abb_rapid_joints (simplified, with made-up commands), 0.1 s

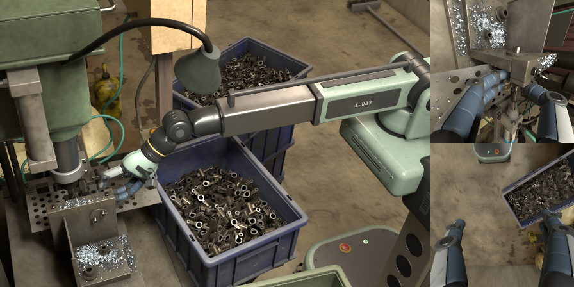R joints -25 116 268 0 -115 -65, 616 90 387, 1 0 -100, 0 100 0, 126, tips 0 -75 146, 12 74 147, -12 74 147. L joints 85 87 207 -9 -42 -170, 101 966 123, -3 70 -71, 0 71 70, 10, tips 0 33 144, 12 6 144, -12 4 145. Torso joints 690. Camera -778 1093 1078, 68 -31 -66, -36 -93 5
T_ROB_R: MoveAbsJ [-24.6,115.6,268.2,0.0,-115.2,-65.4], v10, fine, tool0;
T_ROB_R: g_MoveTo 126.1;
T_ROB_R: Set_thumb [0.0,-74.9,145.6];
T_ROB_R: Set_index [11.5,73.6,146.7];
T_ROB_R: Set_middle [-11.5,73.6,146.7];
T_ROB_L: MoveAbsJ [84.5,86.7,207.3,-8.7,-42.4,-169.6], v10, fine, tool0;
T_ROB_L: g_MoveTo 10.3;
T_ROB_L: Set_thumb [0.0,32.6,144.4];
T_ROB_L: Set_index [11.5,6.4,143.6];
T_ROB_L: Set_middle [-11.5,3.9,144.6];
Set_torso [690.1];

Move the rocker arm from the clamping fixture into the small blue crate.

T_ROB_L: MoveAbsJ [84.2,86.8,205.7,-8.7,-42.6,-169.6], v80, fine, tool0;
T_ROB_L: g_MoveTo 0.1;
T_ROB_L: Set_thumb [0.0,21.5,142.3];
T_ROB_L: Set_index [11.5,11.5,140.9];
T_ROB_L: Set_middle [-11.5,12.9,139.6];
